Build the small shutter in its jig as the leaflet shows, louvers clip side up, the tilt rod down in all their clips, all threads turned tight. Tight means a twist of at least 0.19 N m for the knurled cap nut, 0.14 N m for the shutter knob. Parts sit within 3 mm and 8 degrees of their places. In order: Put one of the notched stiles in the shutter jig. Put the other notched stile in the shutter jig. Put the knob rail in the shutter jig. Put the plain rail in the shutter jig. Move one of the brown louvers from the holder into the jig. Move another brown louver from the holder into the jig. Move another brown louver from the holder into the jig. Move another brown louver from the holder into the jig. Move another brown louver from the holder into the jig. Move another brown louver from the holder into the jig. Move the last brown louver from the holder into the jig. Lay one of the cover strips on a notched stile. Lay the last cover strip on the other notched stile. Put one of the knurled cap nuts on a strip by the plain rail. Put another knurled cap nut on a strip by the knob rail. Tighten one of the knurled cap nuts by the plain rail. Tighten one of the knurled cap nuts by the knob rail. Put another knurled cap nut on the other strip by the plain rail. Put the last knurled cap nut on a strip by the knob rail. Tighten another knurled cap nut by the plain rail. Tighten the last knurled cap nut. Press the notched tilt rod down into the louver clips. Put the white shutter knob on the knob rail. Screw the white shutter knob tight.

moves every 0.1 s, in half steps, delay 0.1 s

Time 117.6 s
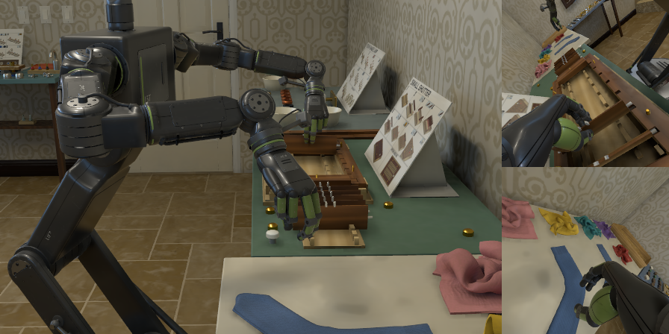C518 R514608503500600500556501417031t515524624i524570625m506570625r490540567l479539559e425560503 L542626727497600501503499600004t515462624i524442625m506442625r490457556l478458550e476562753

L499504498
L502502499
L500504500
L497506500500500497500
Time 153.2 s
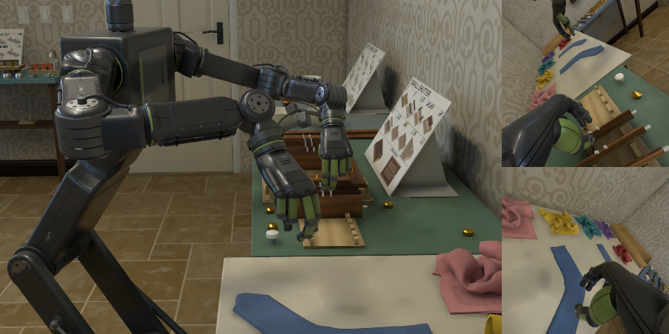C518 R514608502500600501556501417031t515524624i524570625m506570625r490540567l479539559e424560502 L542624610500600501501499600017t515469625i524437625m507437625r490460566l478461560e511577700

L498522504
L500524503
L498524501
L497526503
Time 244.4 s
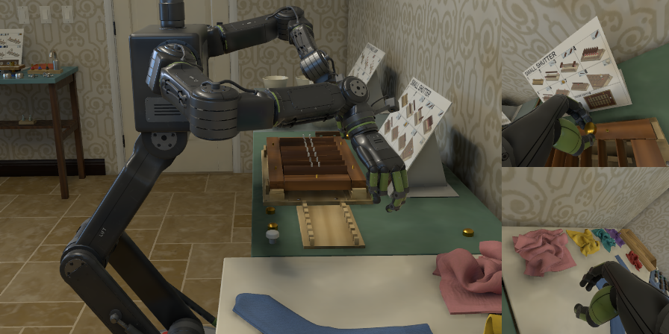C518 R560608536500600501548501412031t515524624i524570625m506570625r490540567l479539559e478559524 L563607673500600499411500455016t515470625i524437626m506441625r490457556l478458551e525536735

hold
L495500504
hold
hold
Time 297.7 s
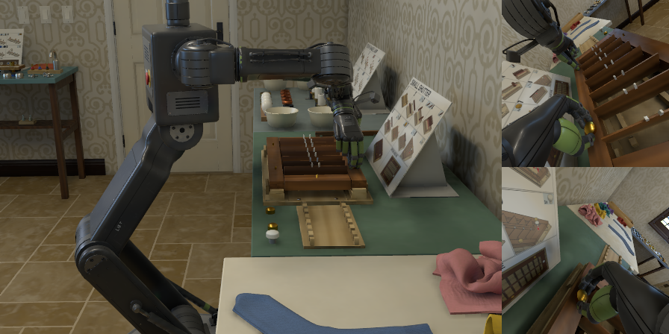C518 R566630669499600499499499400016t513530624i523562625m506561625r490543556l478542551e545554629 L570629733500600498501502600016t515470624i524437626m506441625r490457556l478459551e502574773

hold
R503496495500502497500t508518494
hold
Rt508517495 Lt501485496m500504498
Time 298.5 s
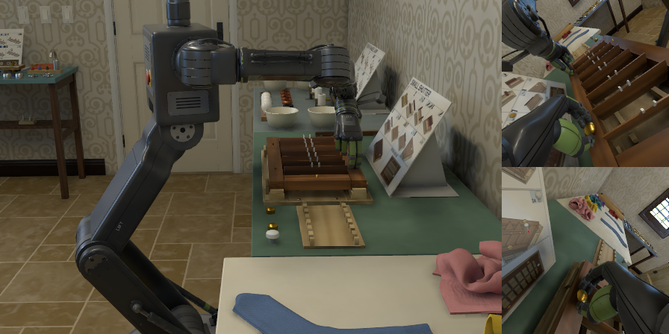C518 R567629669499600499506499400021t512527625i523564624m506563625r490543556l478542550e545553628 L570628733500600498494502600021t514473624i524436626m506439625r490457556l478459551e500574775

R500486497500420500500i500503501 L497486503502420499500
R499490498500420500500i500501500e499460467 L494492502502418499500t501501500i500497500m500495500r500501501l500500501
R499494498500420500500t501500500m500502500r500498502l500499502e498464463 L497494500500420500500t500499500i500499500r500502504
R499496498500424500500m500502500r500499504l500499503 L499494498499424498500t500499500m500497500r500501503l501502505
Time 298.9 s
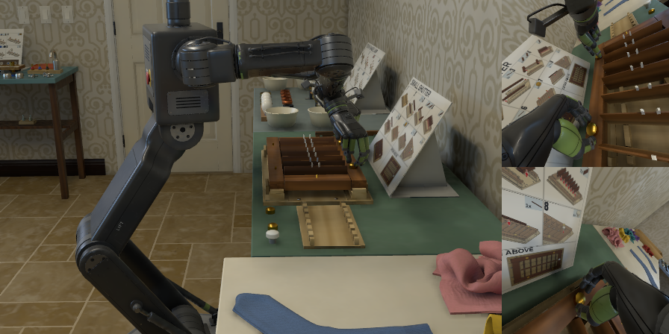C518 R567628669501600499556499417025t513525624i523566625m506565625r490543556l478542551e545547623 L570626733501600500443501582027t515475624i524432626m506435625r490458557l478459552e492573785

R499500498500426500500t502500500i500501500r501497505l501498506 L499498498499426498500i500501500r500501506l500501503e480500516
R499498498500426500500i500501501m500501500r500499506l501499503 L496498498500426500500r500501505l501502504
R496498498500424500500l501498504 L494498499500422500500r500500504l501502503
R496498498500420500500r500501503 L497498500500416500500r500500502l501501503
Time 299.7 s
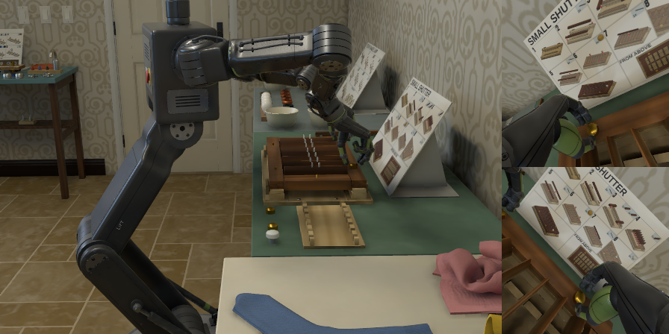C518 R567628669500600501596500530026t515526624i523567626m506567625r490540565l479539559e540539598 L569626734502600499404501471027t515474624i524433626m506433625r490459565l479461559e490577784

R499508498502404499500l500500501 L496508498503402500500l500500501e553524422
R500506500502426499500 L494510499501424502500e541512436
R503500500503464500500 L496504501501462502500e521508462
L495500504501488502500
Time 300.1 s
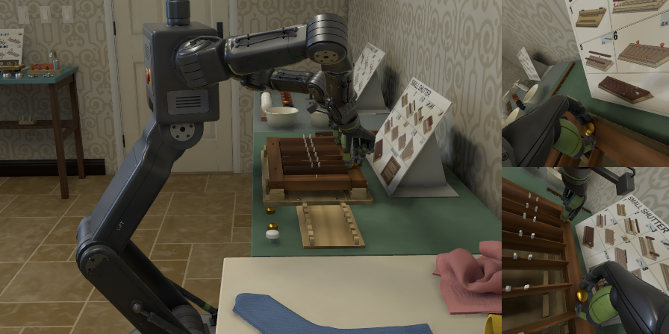C518 R567630669500600502559498580026t515526624i523567626m506567625r490540566l479539560e536534591 L569628733502600501440502420027t515474624i524433626m506433625r490459566l479461560e500582770

hold
hold
Rt500505500i500494500m500495500 Lt500496500i500506500m500504500
hold
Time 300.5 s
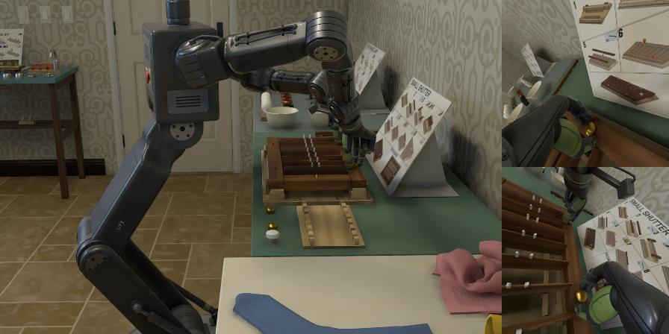C518 R567630669500600503559498581024t515527624i523566626m506566625r490540566l479539560e536532591 L569628733501600501442502419025t515473624i524434626m506433625r490459566l479461560e501583768

R498498501i500494500m500495500 Lt500496500i499506499m500504500
Rt500499500i500499499m500495500 Lt500501500i499501499m500504500
Rm500495500 Lm500504500
Rt500502500i500496499m501500500 Li500501500m500505500
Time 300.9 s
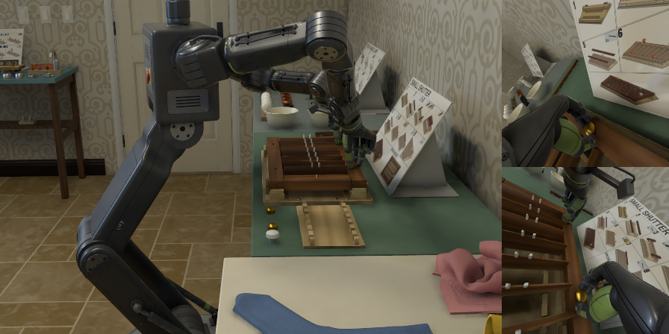C518 R567630669500600503559498581020t515527625i524564625m506560626r490540566l479539560e536532592 L569628733501600501442502419021t515473624i524436625m506439625r490459566l479461560e501583768

Rt501509498i499493499m500499499r500500499l500501499 Li500501500m500505500
Rt501514496i499491498m500496497r500500497l501500497 Lt501494499i500502499m500502499l500500499
Rt501514496l501500497 Lt501489498i499504499m500503498r500500497l500500497
Ri499491498m500495498r500500497l501500497 Lt501487497i499506498m500504497l501500497
R496498501500516500500i498491497r500500497l501500497 L499496498500518500500r500500497l501499497
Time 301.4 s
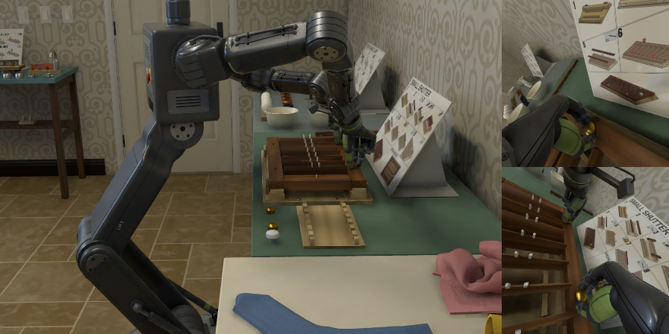C518 R567630669500600503559498581017t514530624i524563626m506560625r490540563l479539557e536532591 L569628733501600501442502419018t515471624i524437625m506440625r490459563l479461557e501583768

R494500502498552501500t502513497r500500497e503546485 L500496500500554500500i499507498m500506497r500500497l501499497
R496498501497580500500t503514496i498491497m499494498r500500497l500500498 L500496500500580500500t501489497
R497498500499598498500t504516495i498490497m499493497r500501497l500500498e521544532 L500496500499596498500r500500497l500500498e454474570
R498498501499606498500t504518495i498489497m499492497l500501498 L500496500497606500500
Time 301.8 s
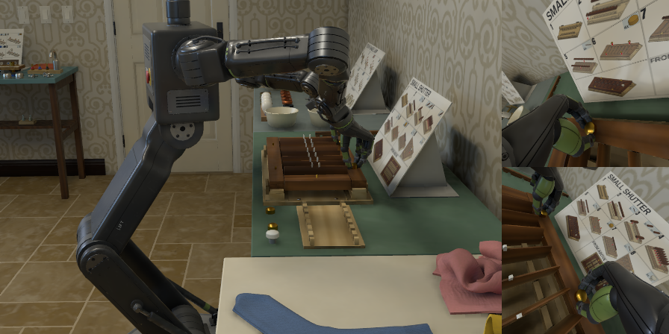C518 R567630669500600501588499548017t514530624i524562626m506561625r490540560l479539554e537540590 L569628734501600501412501452017t515470624i524437625m507440625r490459560l479460554e496581776

R498498501499602498500t504518495m500493497r500501498 L499496498497602500500m499506498r500499497l500500498
R498498501499590498500l500501499 L500496497499590498500t501487497i499508498m499507498l500499498e476464537
R500498500499584498500r499501498l500501499 L499498496499584498500t501485496i499509498m499508497
R500498500499578498500 L499496496497576500500t502483495i499510497r499499498l500499499
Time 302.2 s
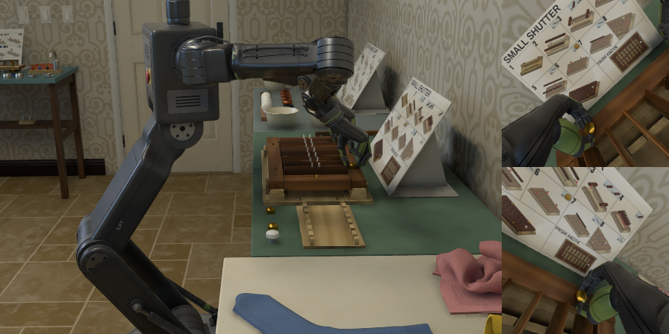C518 R567630669501600500595499469016t513529624i524561626m506560625r490541557l479540552e543548607 L570628733501600500405501531016t515470624i524437625m506441625r491459557l479459552e487572789

R500496500499572498500 L500496497497570500500t502484495l500499499
R502496499500570500500t505519494i499491497r500502499l500501499 L500496497500570500500r499499499
R502498499500572500500e504516550 L499496496500572500500i498509497r500499499
R502496499499574498500e503510554 L499496496500574500500
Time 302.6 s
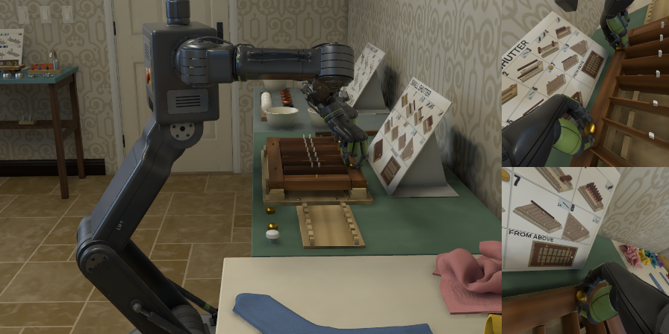C518 R567630669500600499571500429016t513529624i524560626m506560625r490543556l478541551e544552615 L570628733501600500429501570016t515470624i524437625m505441625r490458556l478458551e488570789

R502496499499578498500e501496556 L499496496499578498500e539520456
R503496497500592497500e499492560 L499498496500592500500e553526432
R503496497500600497500t507519494 L497498493500600500500
R503496497500566500500 L495496494500566500500
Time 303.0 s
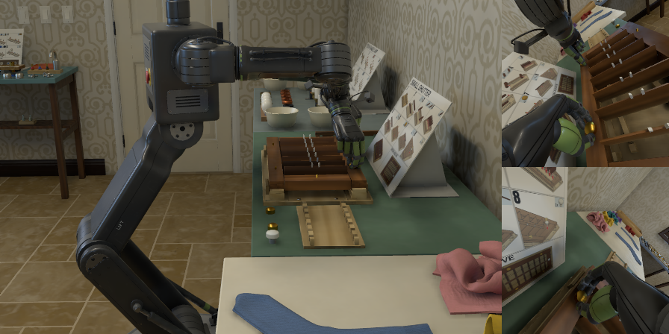C518 R566630669499600498505498400016t513529624i524560626m506560625r490543556l478542551e545553629 L570629733500600499495501600016t515470624i524437625m505442625r490457556l478458551e500575774

L496496495500522500500
R502494496500504497500
hold
R503496497 Lt501483495m501505498
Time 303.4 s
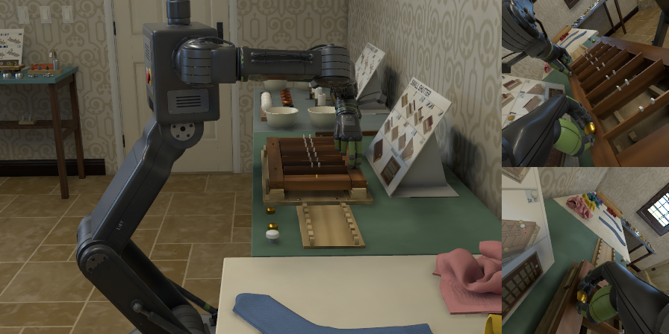C518 R566630669499600498495498400016t514529624i525560626m506560625r490543556l478542551e544554630 L570628733500600498505502600016t515470624i524437625m505442625r490457556l478458551e502574772

hold
Rt505514496i498493498m500495498 Lt500487496i499507498m500504498
R503494497502494499500t502505499i499498499m500498499 L497494497502494499500t500496499i500502499m499502499
R503492497502484499500t500499500i500501500m500501500 L497494497502484499500t500501500i500499500m499499500
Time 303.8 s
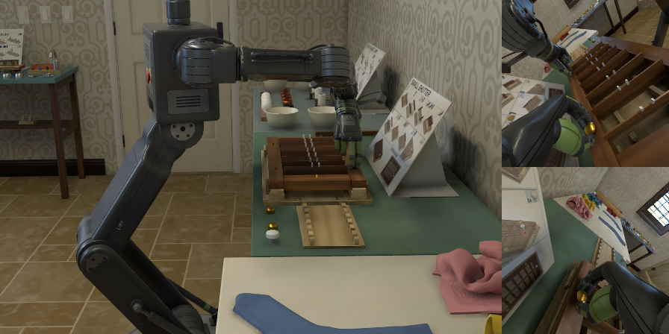C518 R566630669499600498497498400017t514528624i524561626m506560625r490543556l478542551e545554629 L570628733500600498503502600017t515471624i524437625m506441625r490457556l478458551e502574773

R505488496500456500500t500497500i500503500m500503500 L497490500502456499500t501503500i500496500m500497500
R503484497500428500500t500496500i500505500m500505500 L498486501501428502500t501503500i500495500m500496500
R499488498500418500500 L497488503500418500500i500497500
R497492500500420500500t500499500i500504500m500504500r500499502l500499501 L496492501500420500500t500501500m500495500r500501502l500501501
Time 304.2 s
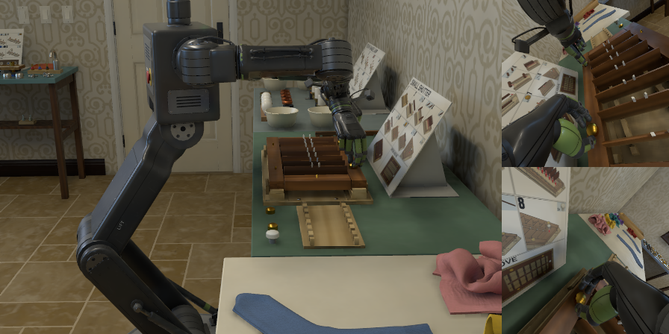C518 R567628669500600499542499409026t514524624i524566626m506565625r490543556l478542551e545548624 L570626733500600499458501591025t515475624i524433625m505438625r490457556l478458551e493575783

R499496498500422500500t501501500r500498504l500499504 L497494500500420500500t500499500m500495500r500502506l501502505
R499498498500424500500t501502500r500497505l501498506 L499496498500422500500t500499500m501496500r500501504l500501504
R499498498500426500500r500499506l500500504 L497498497499424498500r500502504l500501503
R499498498500424500500l500500503e491470448 L496498498500422500500r500501505l500500502
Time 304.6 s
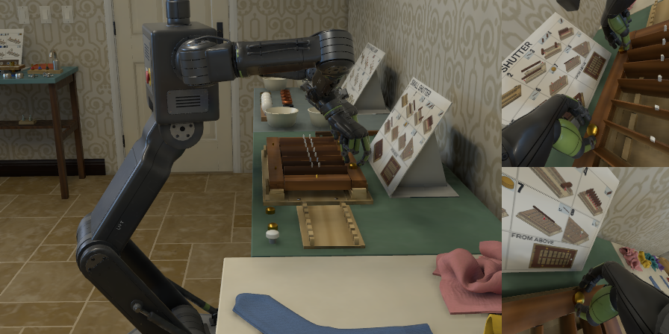C518 R567627669501600499585499448027t515526624i524568626m506567625r490540561l478540556e544543615 L570626733501600499415501553027t515474624i524433625m506433625r490459561l478460555e487574789

R497498500501420502500r500501503l500500502 L494498499500418500500
R497498500501418502500r500500502 L497496500502416499500r500499503l501500502
R496500498503410500500r500500502l501500501e478500415 L499498498502408499500
R497502497503398500500l501500501 L497502500501396502500r500500501l500500502
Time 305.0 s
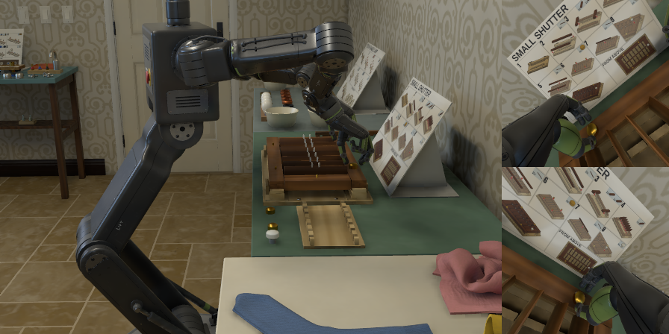C518 R567627670500600500600499509027t515526624i524568626m506567625r490541565l478540558e541539600 L569626733502600500400502491027t515474624i524433625m506433625r490460565l479460558e489578785

R497504497500394500500r500499501 L496504498501392502500
R499508498502400499500l500499501 L496508498501398502500
R500508500503410500500 L494510499503408500500
R502504499503444500500 L496508501503440500500l501501501
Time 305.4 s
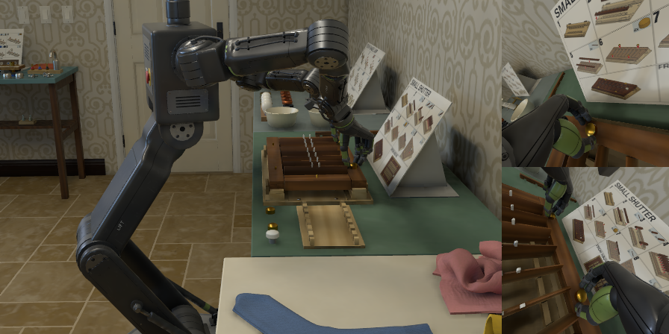C518 R566630669500600501566499575026t515526624i524568626m506567625r490540566l479539559e536534591 L569628733502600501434502425027t515474624i524433625m506433625r490460566l478460559e499585770

R503496500502480499500
hold
hold
hold
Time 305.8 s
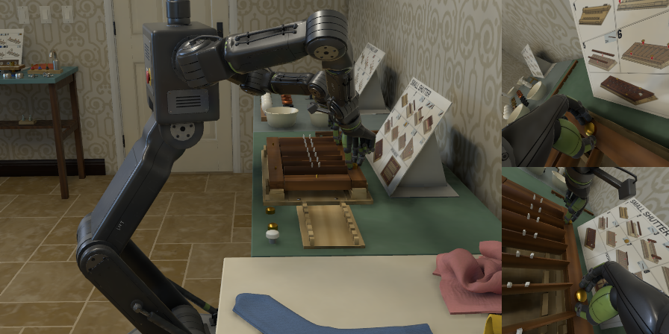C518 R567629669500600502558498581026t515526624i524568626m506567625r490540566l478539559e536532592 L569628733502600501441502419027t515474624i524433625m506433625r490460566l479461560e500585768

L497498500
Rt500505500i500493500m500495500 Lt500495500i500504500m500505500
hold
Rt500505500i499493499m500495500 Lt500495500i500505500m500505500
Rt500500499i499498499m500495500 Lt499500500i499500500m500505500
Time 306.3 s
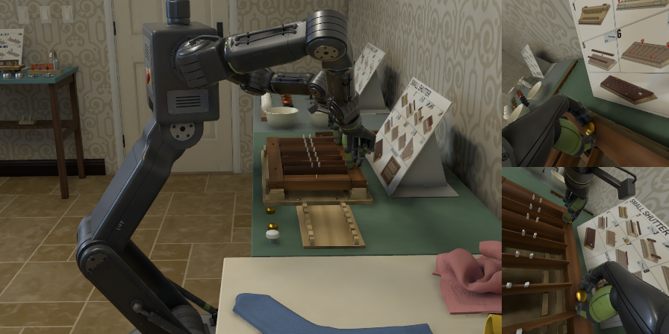C518 R567629669500600502559498581019t515529625i524564626m506563625r490540566l478539559e536532592 L569628733501600502441502419020t515471625i524435626m506437625r490460566l479461560e500585768

Rt500501499i499496499m500499500 Lt500495498i499502499m500502499
Rt501511497i499492498m500497498r500500499 Lt501485496i499507498m500505498r500499498l500499498
Rt502519495i498489497m500494497r500500497l501500497 Lt502480493i499510497m499507496r500500497l501500497
Rt502520494i498489496m500493496 Lt502482495r500500497l501500497
R497500503500518500500i498488496r500500497 L498498501500516500500m500507497r500500497l501500497
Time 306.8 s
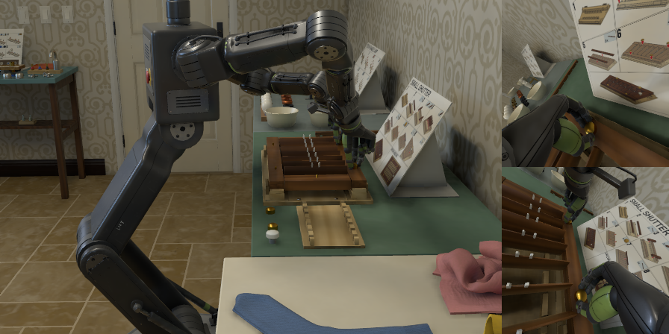C518 R567630669500600502559498581016t515531624i524563626m506562625r490540563l479539557e536532592 L569628733501600502441502419016t515469624i524436625m506439624r490460563l479461557e500585768

R497500503500552500500r500500497l501501498 L501498502498552501500t502483495i498510497r500500497
R498500501500580500500t503519494m499492497l501501498e510554500 L503498503498582501500m500506498r500500497l500500498e463480566
R500500500500598500500t505522493i498488496m499490497r500500497l500500498 L503500503499598498500r500500497l500500498
R501498502500606500500t505524492i497486496m499489496l500500498 L501500502499604498500t502481494i498510497m500507497l500500498
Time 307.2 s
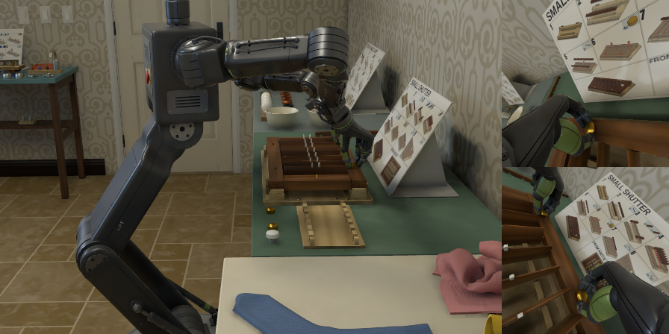C518 R567630669500600502592499539016t513531624i525562626m506561625r490540560l479540555e538542592 L569628733501600501408501461017t515469624i524436625m506439624r490460560l479461554e492582780

R501500502499604498500t505526490i497486495r500501497l500500498e530524579 L503500500497602500500t503478493i498511497m500507497r500499497l500499498e461468554
R501500502499594498500l500501498 L502500499497592500500t503476491i498513496m500509496e477456542
R503498500499586498500 L500498497499586498500t503475490l500499499
R502498499499580498500r499501499l500501499 L502498496499580498500r499499499l500499499
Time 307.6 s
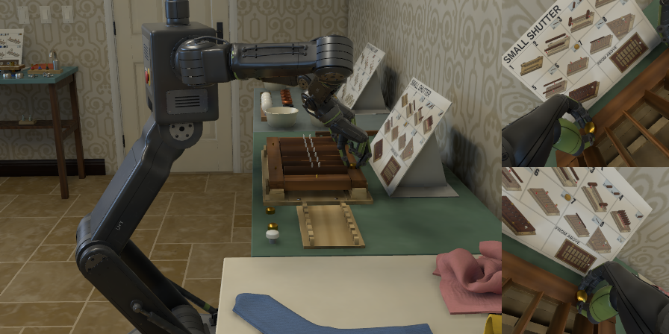C518 R567630669501600501595499469015t512530624i524561625m506561625r490541558l479541552e543547607 L569628734501600500405501532016t515469624i524436625m506439624r491459557l479460552e487574789

R502498499499576498500 L502498496499574498500
R503498497500574500500 L502498496500572500500
R503498497500576500500t507526491r500501499l500501499 L501498494500574500500r500498499l500499499
R503498497499576498500e503510554 L501498494499576498500
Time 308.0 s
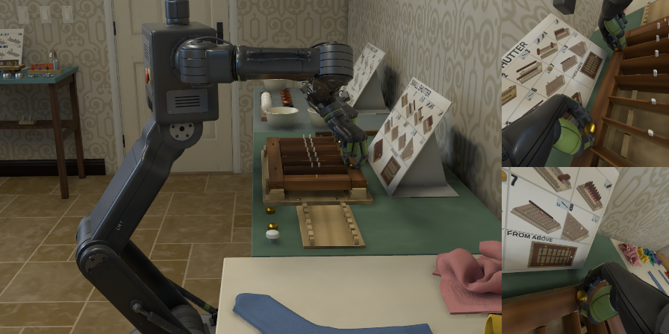C518 R567630669500600499563499422015t512530624i524561625m506561625r490541557l478541552e545553619 L570628734501600499436501577016t515468624i524436625m506439624r490458556l478459551e489573787

R502498496499578498500e501490558 L501500494500580500500
R502496496499590498500 L499500493500590500500
R503496497500592500500t508527490r500501499e498514545 L499498493500592500500
R502498496502562499500 L497498493500562500500
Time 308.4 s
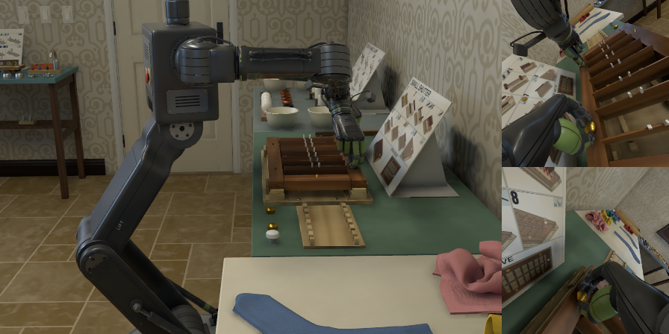C518 R567630669499600498504498400015t513530624i524561625m506561625r490542556l478542551e545554629 L570628733501600498495502600016t516468624i524436625m506440624r490457556l478458551e501574775

R502496496
L495498494501504502500
hold
Rt506521493i498490497m500493497 Lt500481494i499511497m500506498
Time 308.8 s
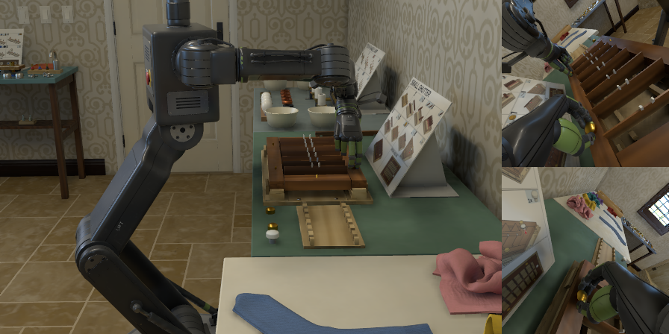C518 R566630669499600499495499400015t513530624i524561625m506561625r490543556l478542551e545554630 L570628733501600498504502600016t516469624i524436625m506440624r490457556l478458551e502574773

R502496496500496500500t502507498i499497499m500497499 L496498495501496502500t500494498i500504499m500502499
R502494496500484500500t500499500i500501500m500501500 L496496495501484502500t500501500i500499500m500499500
R505490496499456498500t500497500i500503500m500503500 L496492498501456502500t500503500i499496500m500497500e470498537
R503486497499428498500t500496500i500505500m500505500 L497486500501428502500t500503500i499495500m500495500
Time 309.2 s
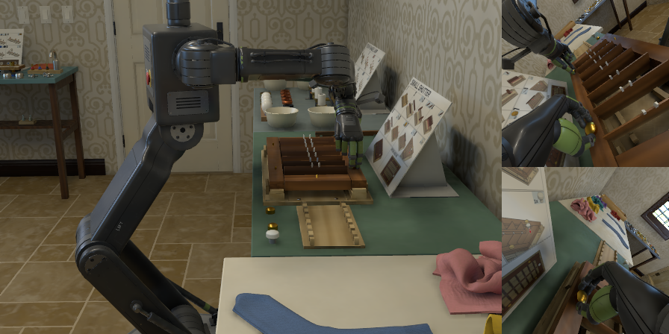C518 R567630669499600498505499400019t513527624i524562626m506562625r490543556l478542551e545553629 L570628733500600499494501600019t516471624i524435626m506439624r490457556l478458551e501574774

R499486498500418500500t501498500i500505500m500506500r500499504l500498504 L494488499500418500500i500497500m500496500
R496492498500420500500t502499500m500503500r500499503l500499503 L494494499500420500500m500497500r500501502l500501501
R497494500500422500500m501501500r500498506l501498505 L497494500500422500500i500501500m500498501r500502506l501502505
R499498498500424500500t501501500r500499504l500500503 L497494500500424500500t499500500m500498501r500501504l500502504
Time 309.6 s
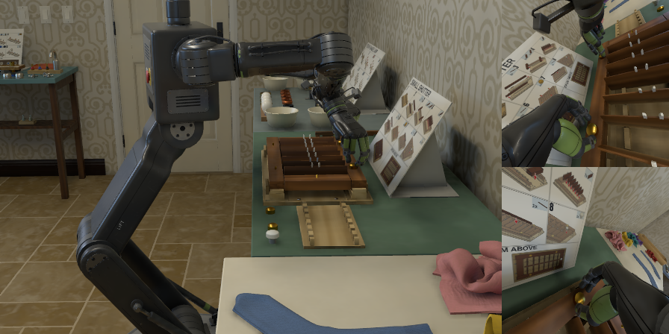C518 R567627669501600499567499425027t515525624i524567626m506567625r490541560l478540554e545545621 L570626733501600499434501575026t516474624i524432626m506434625r490458558l478459552e489572788

R499500498501428502500l500500503 L497498500500426500500r500503504l501502504
R499498498501430502500r500500502l500500502 L496498498500428500500t499500500m500499500r500502504l500501504
R499498498500424500500r500500502 L496498498500424500500
R496498498500420500500r500500502l501500501 L497498500500416500500l500500503
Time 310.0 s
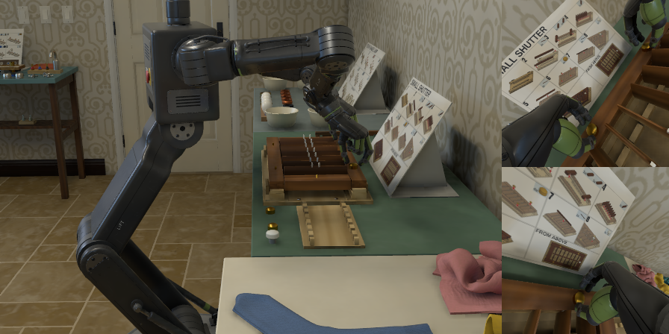C518 R567628669501600500596499473026t515526624i524567626m507567625r490541563l478540558e543540610 L569626733501600499404501528026t515474624i524433626m506433625r490461564l478461558e487572789

R496500498501414502500r500500502l501500501 L499498498502410499500r500499502
R497502497501400502500e473504412 L499500498503398500500
R499502498503392500500r500500501l500499501 L496504498501392502500
R497506497503398500500 L496506498503396500500
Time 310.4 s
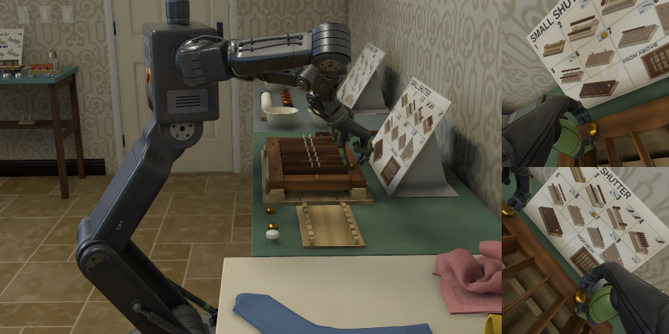C518 R567628669500600501589500545026t515526624i524567626m507567625r490541565l479540559e538539592 L569627733501600500410501456026t515474624i524433626m506433625r490460566l478461559e494578780

R499508498503408500500e488458492 L496508498503404500500
R500506500503436500500 L494508499501434502500
R503498503502474499500 L494504502501472502500
hold
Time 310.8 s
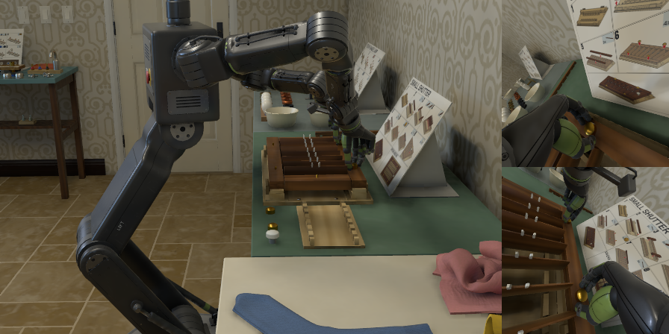C518 R567630669500600502558498581026t515526624i524567626m507567625r490541566l478539559e536532592 L569628733502600501441502419026t515474624i524433626m506433625r490460566l478461559e501582769

hold
R499498498t500503500i500497500m500498500 Lt500498500i500503500m500502500
Rt500505500i500494500m500496500 Lt500496500i500505500m500505500
Rt500505500m500496500 Lt500496500i500506500
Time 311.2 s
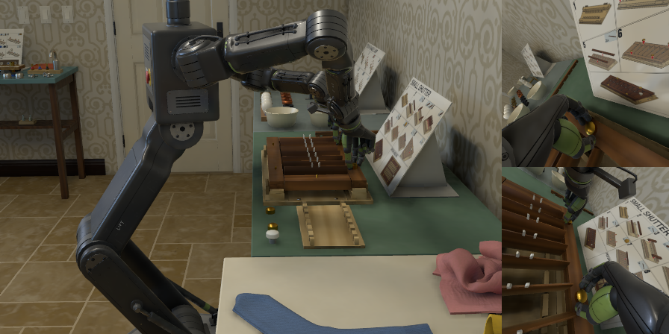C518 R567630669500600502559498581021t515528625i524565626m507565625r490541566l478539559e536532592 L569628733501600501441502419023t515472624i524435626m506435625r490460566l478461559e501582769

Rt500500499m500496501 Lt500496500i500501500m500505500
Rt500500499i499499499m500496500 Lt500501500m500505500
Rt500503499i499497499m500500499 Lm500505500
Rt501514497i499493498m499496498r500500499l501500499 Lt501492498i499507498m500502498
Rt502523493i498488496m499492496r500500497l501500497 Lt501483495i499511497m499506496r500500497l501499498
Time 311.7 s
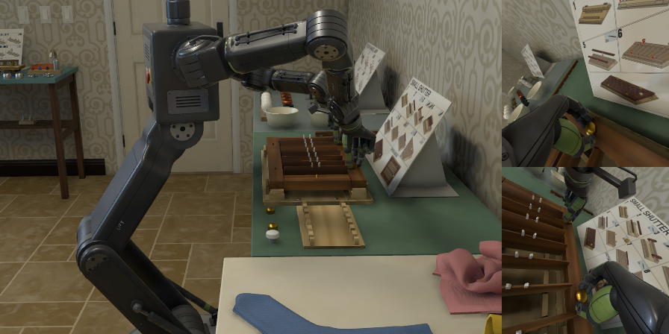C518 R567630669500600502559498581019t515528624i524563625m507563625r490541566l478539559e536532592 L569628733501600501441502419020t515472624i524435626m506439626r490460566l478461559e501582769

Rt503527491i498486496m499489496 Lt502477492i498513496m499509495
R497498500500526500500r500500497l501500497 L500498500500526500500t502483495i498511497m500507497r500500497l501499497
R497498503500562500500i497485495m500490496r500500497l501500498e501574469 L501498502500562500500i498512497r500500497e473482550
R498498501500584500500l500500498e506586485 L501498502499584498500t502481494i498513496m500507497r500500497l500500498
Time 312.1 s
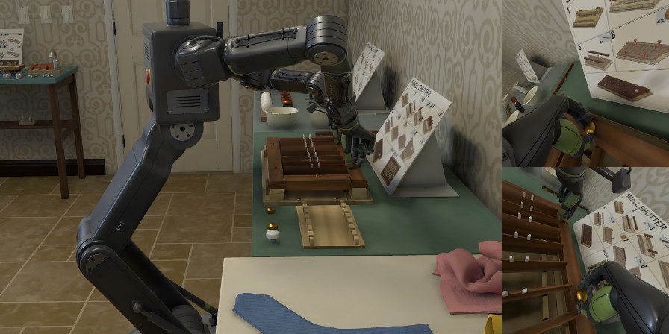C518 R567630669500600502575499566015t513531624i525562626m505561625r490540561l479539555e536540588 L569628734501600501425502434016t516469624i524436626m506441624r490460562l479460556e498581774

R500498500500590500500r500500497l500500498 L503498500497590500500t501479493i498514495r500500497l500500498
R500498500500592500500 L502498499498592501500t501477492i498514495m500507497r500500497l500500498
R500498500499590498500t506525491r500501497l500501498 L502498496499592498500t499475491i498515495m500507497l500499498
R500496500499568498500 L501498494497568497500i498516495m500505498r500499498l500499498e477478532
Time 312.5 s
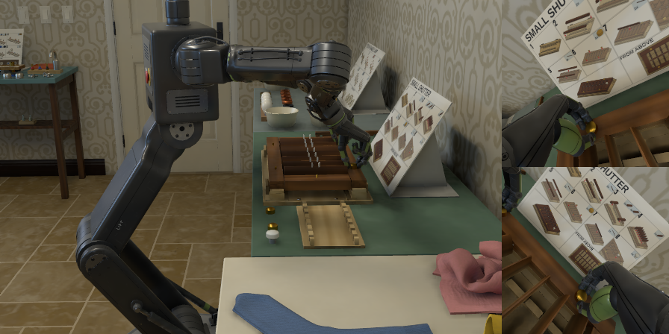C518 R567630669501600501600499503015t513531624i524562626m506561625r490540558l479539553e540550596 L569628734501600501400501496014t516469624i524436626m506444623r490460559l479460554e489576786

R502496499499532498500 L502496493497532497500l500499498
Ri498486495r499501499l500501499 Li498517494m500503499r500499498l500499498
hold
Rt506524491i498487495m500492496 Lt499478492i498516495m500502499
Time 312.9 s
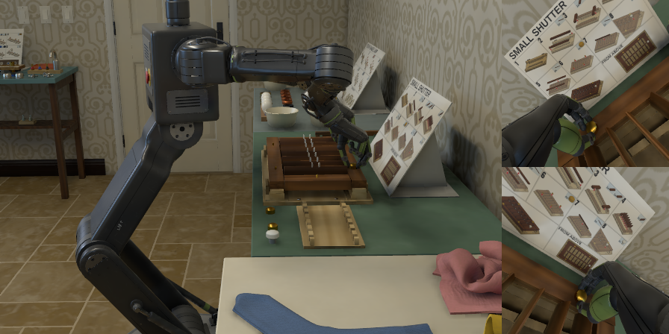C518 R567630669501600500599499489015t513531624i524562626m506560625r490542557l478541552e541551600 L569628734502600500401502510013t516469624i524436626m505445623r490459557l478458551e488574788

R502496499500496500500t503512497i498494498m500496498 L499498493500496500500t499489497i499508498m500501500
R502496499500490500500t499500500i499500500m500501500r501500500 L499496493500490500500t500501500i499500500m500499500r500500501l500500501
R502492499500466500500t500498500i500503500m500502500 L498494491500468500500t500502500i499498500m500497500
R499488498500436500500t500497500i500504500m500504500 L497490493500438500500t500504500i500495500m500495500
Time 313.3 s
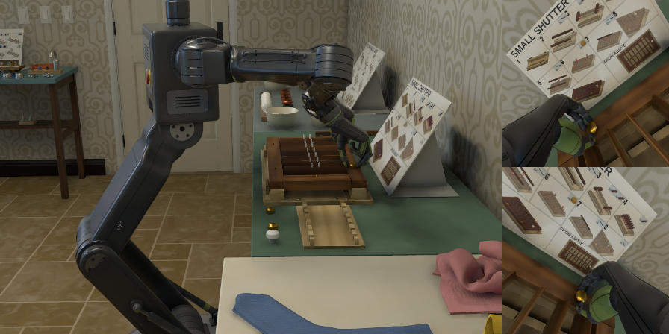C518 R567629669501600500600499501020t513527625i524563626m506562625r491542557l478541552e541550597 L569628734501600500400501499017t516471624i524435626m505443624r491459557l478458552e489575787

R497488497503424500500t500497499i500505500m500504500 L496488495500424500500t500504500m500491501r500501502l500500501
R497494497503428500500 L496492498500426500500i500498499m501490501l501503503
R497500500500434500500t501499500m500502500r499499504l501498502 L497502500503430500500t499501500m501493501r500501506l500502503e536512453
R496508501500434500500m500502500l500498506 L497510500503434500500m501498501
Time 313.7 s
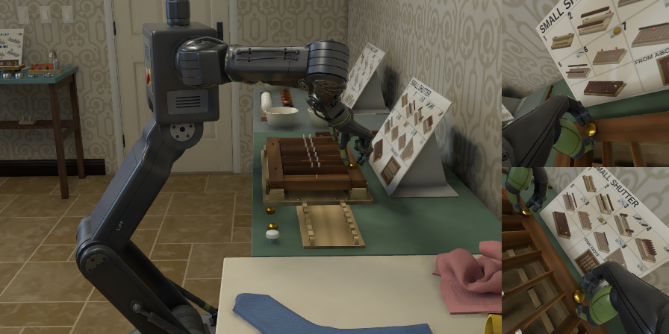C518 R567628669500600501589499546027t513525624i524568626m506566625r491542557l478541552e537547588 L569626733501600500411501454027t516475624i524432626m506433625r491460559l478460554e494578781

R498508501502452499500l500499505e489500480 L497508503502450499500l500500502
R500502500502480499500t501501500i500499500r500500505l500500503e495508491 Li500501500r500500502
Rl500500502 L496498501500494500500r500500502l501500502
Rr500499503
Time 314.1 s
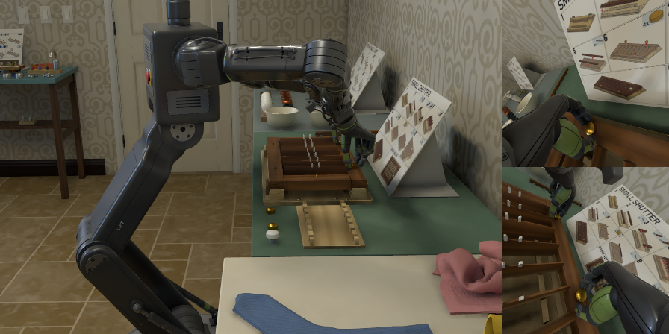C518 R567629669501600502572498569027t514526624i524568626m506567625r490541564l478539557e535546584 L569628733502600501428502430027t515474624i524433625m507433625r491460564l478460557e499581773

Rr500500502l500500502 Lr499500502l500500502
hold
Rt501505500i500494500m500496501l501500501 Lt500495500i500504500m500505500l500501502
hold
Rt500505500i500494500m500495500 Li500505500m500506500
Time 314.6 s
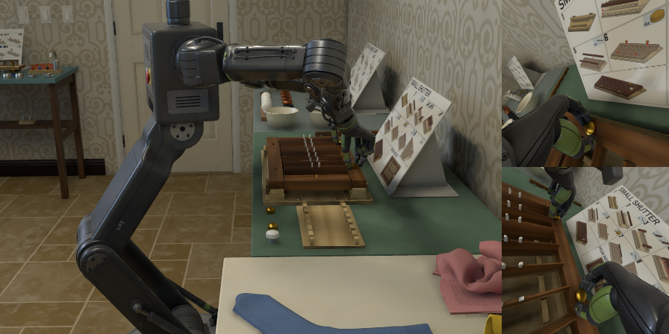C518 R567629669501600502572498569021t515528624i524564626m506565626r490541566l479539559e535546584 L569628733501600501428501430021t515471624i524435625m507437626r490460566l478461559e499581773

Rt500499500i500499500m500494500 L498498501t500501500i500499500m500506500
Ri499499499m500494500 Lt500498499i500501499m500501499
Rt500502500i499497499m500499500 Lt501488497i499506498m499504497r500499498l501499499
Rt501513497i499491498m500497497r500500499l500500499 Lt502480494i498510498m499507496r500500497l501499497
Rt502520495i499488497m500493496r500500497l500500497 Lt501484495i499507498m500506497
